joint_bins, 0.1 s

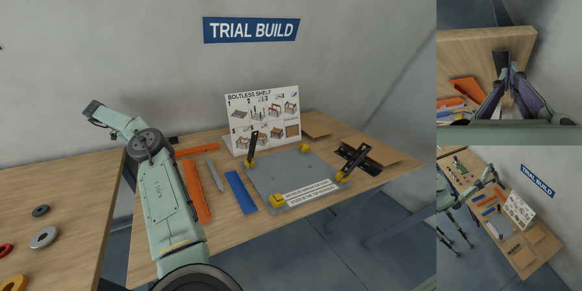R joints -1 101 -105 40 -102 98 -52, 931 116 43, 19 -49 -85, 98 3 21, 2. Torso joints 616. Base. Head -20 39. Camera 237 -29 506, 73 -26 -63, -34 -94 0

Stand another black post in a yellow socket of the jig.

129 132 129 128 129 130 125 0 128 128 128 128 128 128
